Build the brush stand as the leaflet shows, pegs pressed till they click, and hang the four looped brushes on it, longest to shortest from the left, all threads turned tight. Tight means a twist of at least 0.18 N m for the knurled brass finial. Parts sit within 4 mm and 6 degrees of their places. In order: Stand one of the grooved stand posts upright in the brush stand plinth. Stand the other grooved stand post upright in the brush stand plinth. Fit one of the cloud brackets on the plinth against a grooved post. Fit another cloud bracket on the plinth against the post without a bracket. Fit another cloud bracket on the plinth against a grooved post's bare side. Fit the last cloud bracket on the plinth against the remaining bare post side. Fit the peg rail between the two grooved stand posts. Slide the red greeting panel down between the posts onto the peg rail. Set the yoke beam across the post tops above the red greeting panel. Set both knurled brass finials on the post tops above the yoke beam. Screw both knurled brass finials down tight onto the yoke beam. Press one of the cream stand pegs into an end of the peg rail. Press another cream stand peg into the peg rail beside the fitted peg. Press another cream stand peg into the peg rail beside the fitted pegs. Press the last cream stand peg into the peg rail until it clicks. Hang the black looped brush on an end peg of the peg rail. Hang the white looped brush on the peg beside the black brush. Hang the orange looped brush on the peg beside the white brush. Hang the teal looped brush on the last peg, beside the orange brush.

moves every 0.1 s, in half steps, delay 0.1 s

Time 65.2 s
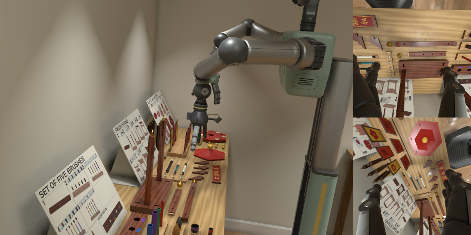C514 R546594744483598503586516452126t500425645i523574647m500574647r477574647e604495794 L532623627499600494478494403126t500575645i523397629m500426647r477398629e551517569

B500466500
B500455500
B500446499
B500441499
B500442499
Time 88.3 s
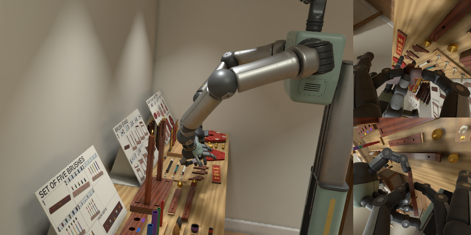C514 R536646645507571430525567570002t500490644i523592638m500509646r477592638e574540733 L535649641529570565413548487032t500527628i523418643m500477631r477418643e543542546

R502496499i500497502r500497502
hold
Ri500497502r500497502 Lm500507498
Lt500495498i500501501m500508497r500501501
Li500502501m500509497r500502501
Lt500494498i500503502m500510496r500503502
Lt500497499i500501500m500505498r500501500
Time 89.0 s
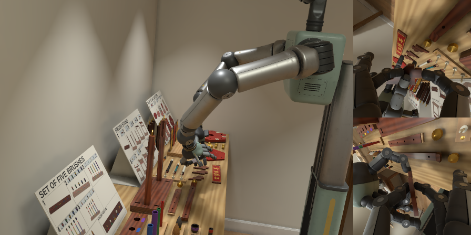C514 R536645645507571430525567570002t500490643i523586642m500509646r477586642e574540733 L535648641529570565413548487032t500527628i523420644m500477631r477420644e543542546

Lt500501500i500499499m500501500r500499499
Li500498499m500499500r500498499
hold
Lt500502500m500498500
R502498499 Lt500502500m500498500
Lt500505500i500499499m500494500r500499499
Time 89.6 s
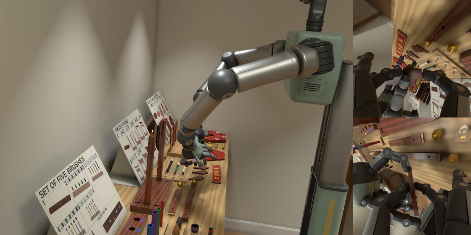C514 R536645645507571430525567570002t500490643i523586642m500509646r477586642e574540733 L536649641529570565413548487035t500528628i523418643m500475631r477418643e543542546

Lt500508504i500489494m500489502r500489494
Lt500507503i500486492m500492502r500486492
Li500487491m500495502r500487491
Li500490492r500491493
Li500492494r500493494
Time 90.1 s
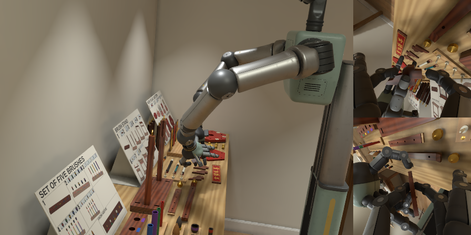C514 R536645645507571430525567570002t500490643i523586642m500509646r477586642e574540733 L536649641529570565413548487052t500535631i523405636m500466633r477405636e543543546

L499490492r500491492
L493478481i500496497r500492493
L487462464r500496496
L481450449498500501500r500496496
R497486499501508497500 L479446433491500505500
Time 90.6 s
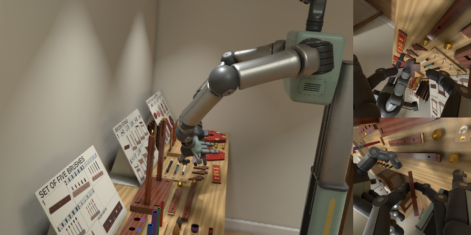C514 R536645645507571430525567570002t500490643i523586642m500509646r477586642e574540733 L533643636529570565413548487053t500536632i523397629m500466633r477400632e543539542

R491462499503522492500e503478514 L477448417482502515500r500498498e508440443
R484432497507538485500e511464528 L478454403471504524500e512434448
R478408498509552479500e517458534 L480462396462504529500e513440450
R473396497510560475500e516456532 L480466392456504531500e516446462
R473394497508562476500e514456525 L480468392456504531500r500497498e516452464
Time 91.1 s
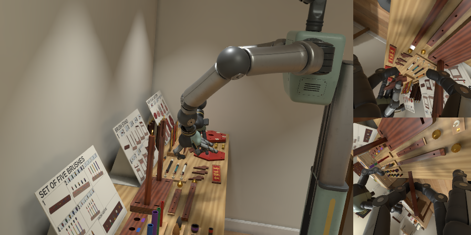C514 R531630645494574433555558560002t500490643i523586642m500509646r477586642e577533739 L527632611515587546406527480053t500536631i523397629m500466633r477402633e546523527

R471392496504564477500e509454518 L479468388455502534500e520462469
R473394495503566480500e503472507 L479472388455502534500r500496496e518480470
R473396495502566482500e499456503 L482474402460504530500r500497497e516488479
R473394495499570485500e491444493 L484478418465504526500e509488490
R473406495496568489500e484450487 L492486450477502517500e499490503
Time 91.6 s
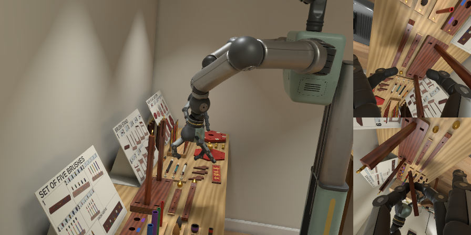C514 R522601644471579446589543515002t500490643i523586642m500509646r477586642e580521745 L521624582488599510403490479053t500536631i523397629m500466633r477398630e552514516

R473420495494568489500 L499494479e493496509
R473434495491568493500
R471454496488568496500
R471470496484568497500
R472486494483566500500
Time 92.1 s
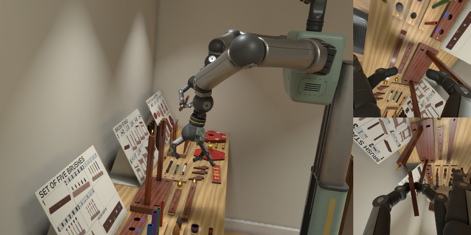C514 R513583643448578466582535455002t500490643i523586642m500509646r477586642e575511739 L520623577483598503403484481053t500536631i523397629m500466633r477398629e553513516

R472496494480568503500
R472500494477568507500e460508440
R471500496473566508500e465508441
R471500498471562509500t500522488i500501499m500463475r500501499
R473500497469560509500
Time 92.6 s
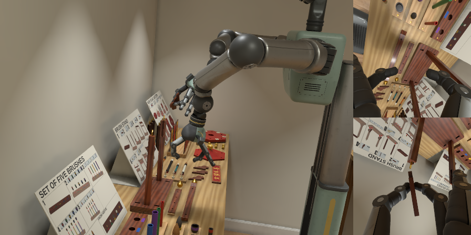C514 R504582642430570487539522410001t500490643i523586642m500509646r477586642e566512725 L520624577483598503403484481053t500536631i523397629m500466633r477398629e553513516

R471500496466562513500e471506430
R475500497468556512500i500498501r500498501e470482426 L503498501
R481498496476544511500e480466431
R489498500486528508500i500496502r500496502e488472451
R496498501493514503500e496488478
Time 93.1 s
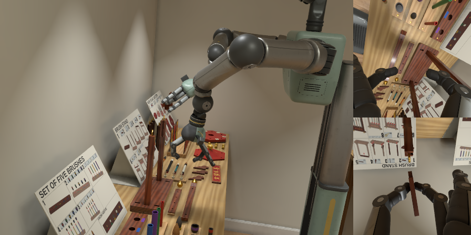C514 R497582641421562505492498400001t500490643i523585642m500509646r477585642e559510707 L520624577483598503403484481053t500536631i523397629m500466633r477398629e553513516

hold
Ri500497501r500497501
hold
hold
R488500502498500501500i500497501r500497501
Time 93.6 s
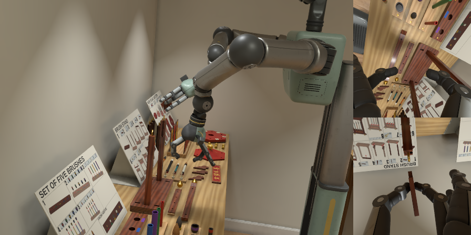C514 R496582641422562507489496401001t500490643i523580644m500509646r477580644e558509704 L520623577483598503403484481053t500536631i523397629m500466633r477398629e553513516

R471502507496500501500
R452504514494500502500
R442508516492500501500e504508522
R450520515492500501500e502512516
R465532509e502516506
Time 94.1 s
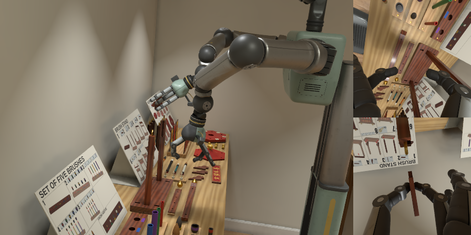C514 R485584643421561505488492401001t500490643i523578645m500509646r477578645e559510708 L520623577483598503403484481053t500536631i523397629m500466633r477398629e553513516

R486546503496498501500e497524503
R502552499e498528501
R509560501e499532496
R511562500e497532493
R515570501e499534487
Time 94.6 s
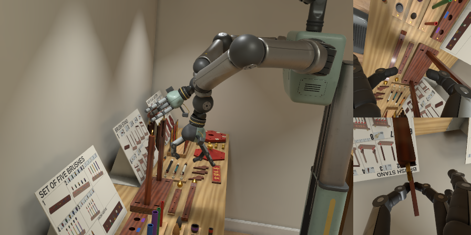C514 R482598644421561503488490401001t500490643i523578645m500509646r477578645e559517708 L520624577483598503403484481053t500536631i523397629m500466633r477398629e553513516

R517582500500500500500
R511592500
R506600500e498548471
R504604500e499552464
R504602500e500552461
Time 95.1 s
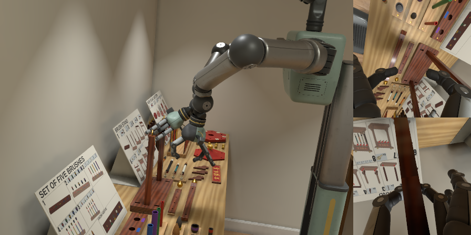C514 R484623643421561503488490401001t500490643i523578645m500509646r477578645e558528703 L520623577483598503403484481053t500536631i523397629m500466633r477398629e553513516

R503602501e508568465
R503602501e517580472
R505604502e525588476
R503598503e531588473
R503574501e529572476
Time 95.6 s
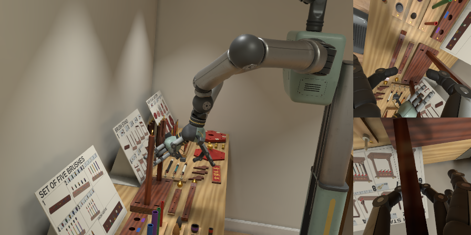C514 R484651643421561503488490401001t500490643i523578645m500509646r477578645e561547695 L520624577483598503403484481053t500536631i523397629m500466633r477398629e553513516

R503550501e525554482
R503532501e519538488
R503526503e515530490
R503512501
hold
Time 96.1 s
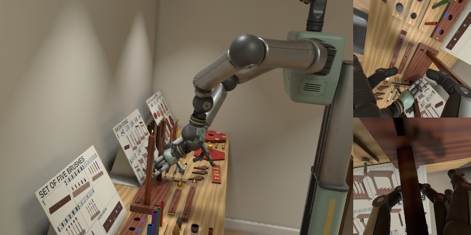C514 R484663643421561503488490401001t500490643i523578645m500509646r477578645e567561691 L520624577483598503403484481053t500536631i523397629m500466633r477398629e553513516

hold
hold
hold
R503498503
hold
R501498504
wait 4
R505498502
R512498504
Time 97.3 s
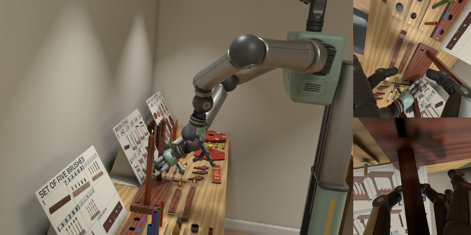C514 R484664643421561503488490401001t500490643i523578645m500509646r477578645e568561691 L520623577483598503403484481053t500536631i523397629m500466633r477398629e553513516

R514498503
R510498503
R507498502
R505498502
hold
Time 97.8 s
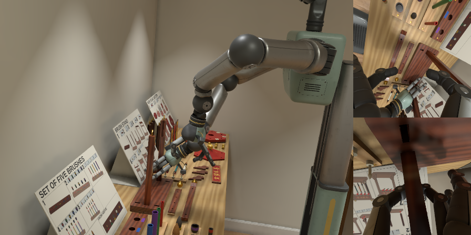C514 R486664644421561503488490401001t500490643i523578645m500509646r477578645e568561692 L520623577483598503403484481053t500536631i523397629m500466633r477398629e553513516

hold
hold
R503500501
R502500499
hold
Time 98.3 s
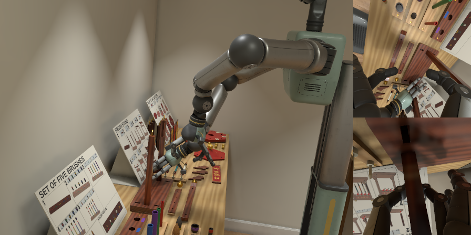C514 R486664644421561503488490401001t500490643i523578645m500509646r477578645e568561692 L520623577483598503403484481053t500536631i523397629m500466633r477398629e553513516

R501496497
R503498497
hold
R502498499
hold
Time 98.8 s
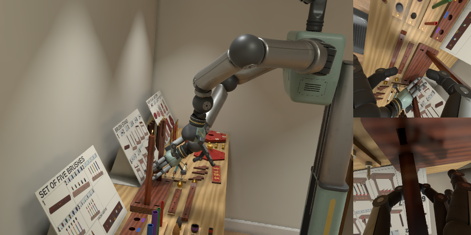C514 R486664643421561503488490401001t500490643i523578645m500509646r477578645e568562692 L520624577483598503403484481053t500536631i523397629m500466633r477398629e553513516

R503500501
R502500506
R502498506
R502496506
R502498506
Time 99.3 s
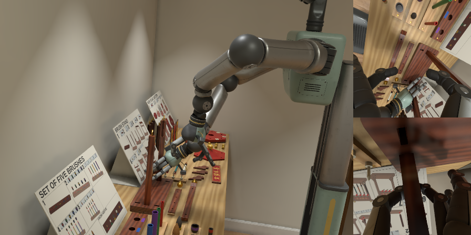C514 R486664643421561503488490401001t500490643i523578645m500509646r477578645e568562692 L520624577483598503403484481053t500536631i523397629m500466633r477398629e553513516

R500498504m500463474
R497498503
R496498500
R497500499
R497498499
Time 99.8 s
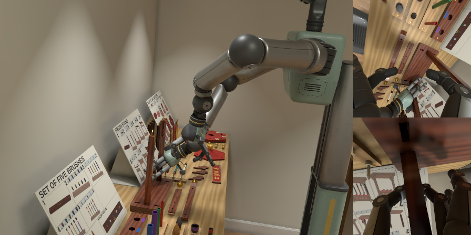C514 R485664644421561503488490401001t500490643i523578645m500509646r477578645e568562691 L520623577483598503403484481053t500536631i523397629m500466633r477398629e553513516

R497498499
R498498501
R501500504
R502498506
R504498505
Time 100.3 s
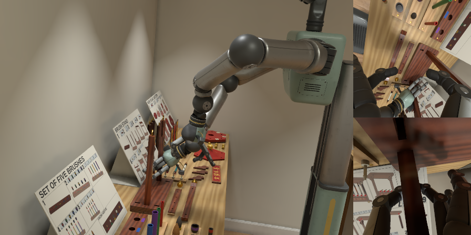C514 R484664643421561503488490401001t500490643i523578645m500509646r477578645e568562690 L520624577483598503403484481053t500536631i523397629m500466633r477398629e553513516

R508498503
R509498501
R506498500
R506498498
R507500497
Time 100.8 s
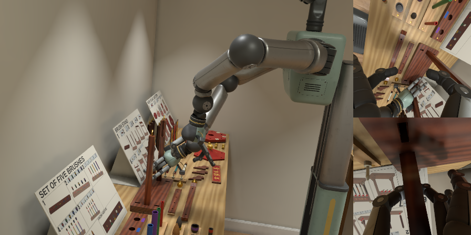C514 R485665644421561503488490401001t500490643i523578645m500509646r477578645e568562691 L520623577483598503403484481053t500536631i523397629m500466633r477398629e553513516

R508498499
R507498502
hold
hold
hold
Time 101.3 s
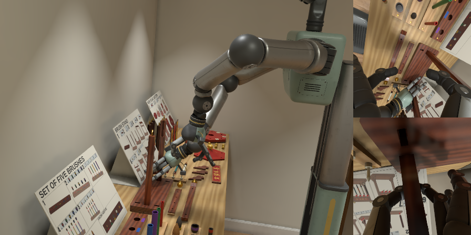C514 R486665643421561503488490401001t500490643i523578645m500509646r477578645e568562691 L520623577483598503403484481053t500536631i523397629m500466633r477398629e553513516

hold
R501492502502498499500
R497486503
R498486505
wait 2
R502498499
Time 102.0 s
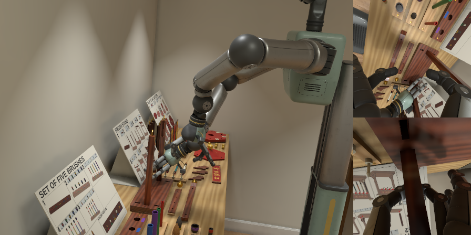C514 R485663644421561503489491401001t500490643i523578645m500509646r477578645e568561693 L520624577483598503403484481053t500536631i523397629m500466633r477398629e553513516

hold
R506498498
R509498496
R510498498
R508498499
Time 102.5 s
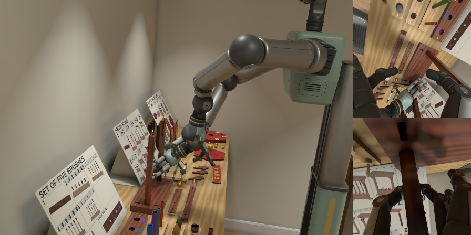C514 R486663643421561503489491401001t500490643i523578645m500509646r477578645e568561692 L520624577483598503403484481053t500536631i523397629m500466633r477398629e553513516

hold
hold
R503500501
hold
R503498503t500521489m500462473
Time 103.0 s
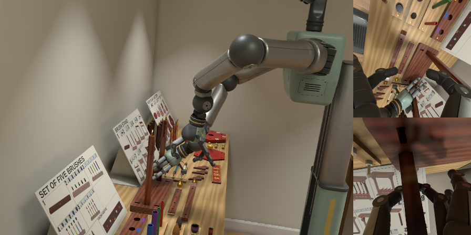C514 R486663643421561503489491401001t500490643i523578645m500509646r477578645e568561692 L520623577483598503403484481053t500536631i523397629m500466633r477398629e553513516

R504496505
R503498507
R503498507
R503498507
hold
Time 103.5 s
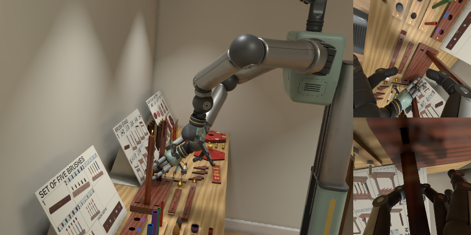C514 R487663644421561503489491401001t500490643i523578645m500509646r477578645e568561693 L520624577483598503403484481053t500536631i523397629m500466633r477398629e553513516

hold
R502498499
R501500497
R501498497
R500498496
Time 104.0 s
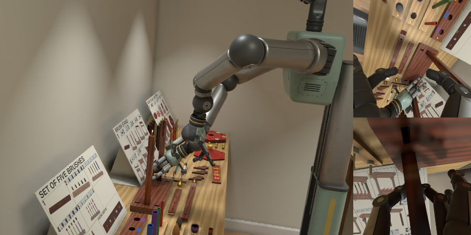C514 R486664644421561503489491401001t500490644i523578645m500509646r477578645e568561693 L520623577483598503403484481053t500536631i523397629m500466633r477398629e553513516

R499498496
R498498501
R497498503
R496498506
R497498508
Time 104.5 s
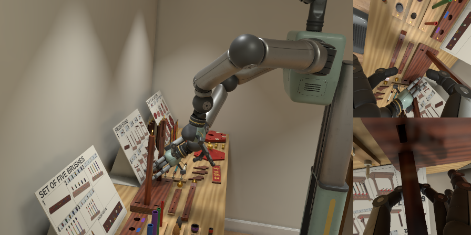C514 R485664643421561503489491401001t500490644i523578645m500509646r477578645e568562692 L520623577483598503403484481053t500536631i523397629m500466633r477398629e553513516

R498498507
R498498505
R499498503
R500498500
R503500497
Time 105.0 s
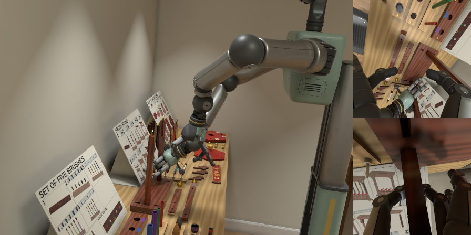C514 R484664644421561503489491401001t500490644i523578645m500509646r477578645e568562692 L520623577483598503403484481053t500536631i523397629m500466633r477398629e553513516

R505500496
R508498499
R510496503
R508498505
R508500503
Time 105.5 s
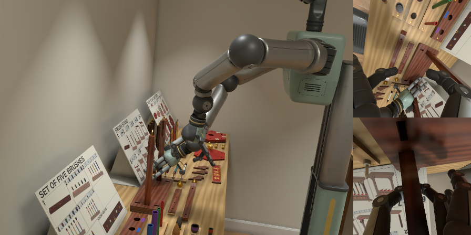C514 R485664643421561503489491401001t500490644i523578645m500509646r477578645e568562692 L520624577483598503403484481053t500536631i523397629m500466633r477398629e553513516

R509498501
R508498499
hold
hold
hold
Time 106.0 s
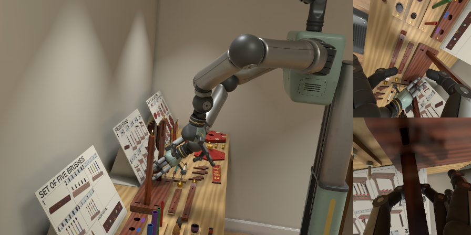C514 R486664643421561503489491401001t500490644i523578645m500509646r477578645e568562692 L520623577483598503403484481053t500536631i523397629m500466633r477398629e553513516

hold
hold
R499490503
R497486503498500501500
R497488503
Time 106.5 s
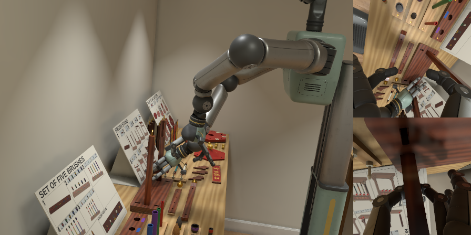C514 R486664643421561503489491401001t500490644i523578645m500509646r477578645e568562693 L520624577483598503403484481053t500536631i523397629m500466633r477398629e553513516

hold
hold
hold
hold
R505498502
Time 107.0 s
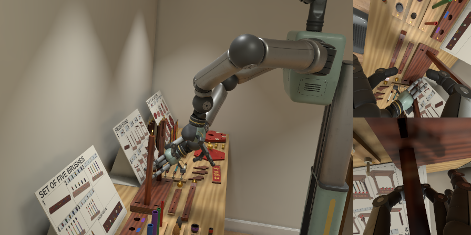C514 R485663644421561503489490401001t500490644i523578645m500509646r477578645e568561693 L520624577483598503403484481053t500536631i523397629m500466633r477398629e553513516

R510498505
R511498507
R508498505
R507498502
hold
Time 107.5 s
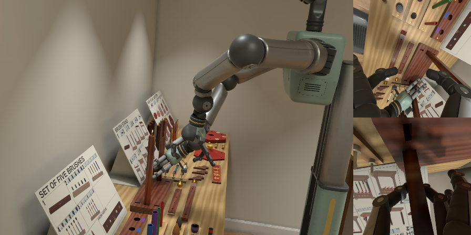C514 R487663644421561503489490401001t500490644i523578645m500509646r477578645e568561695 L520623577483598503403484481053t500536631i523397629m500466633r477398629e553513516

R503500501
hold
R504498499
R503496497
R502498495
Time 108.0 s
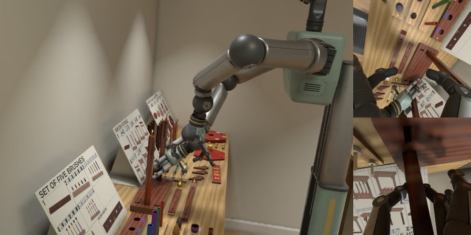C514 R487663644421561503489490401001t500490644i523578645m500509646r477578645e568561695 L520624577483598503403484481053t500536631i523397629m500466633r477398629e553513516

R502498495
R502498495
R502498495
R502500499
R503498503
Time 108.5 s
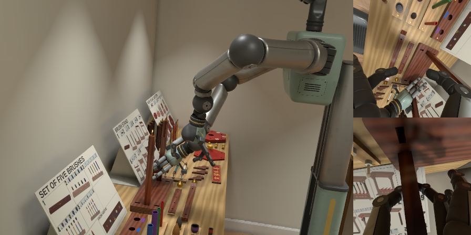C514 R487663642421561503489490401001t500490644i523578645m500509646r477578645e568561693 L520624577483598503403484481053t500536631i523397629m500466633r477398629e553513516

R503498507
R504498509
R502498510
R501498508
R498498505
